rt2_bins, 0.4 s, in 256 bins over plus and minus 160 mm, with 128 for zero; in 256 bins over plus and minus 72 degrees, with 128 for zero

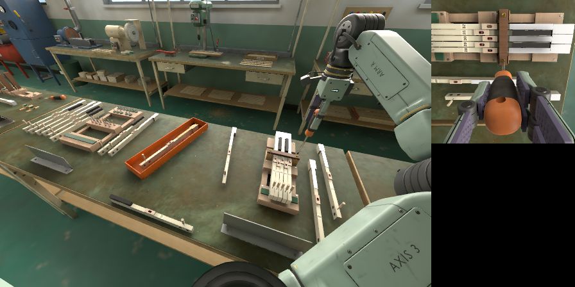R 776 -130 247, 0 0 -100, 100 1 0, 32. Base. Camera 236 29 539, 71 26 -66, 34 -94 0

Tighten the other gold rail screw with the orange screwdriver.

0 130 128 128 128 128 218 210 128 128 128
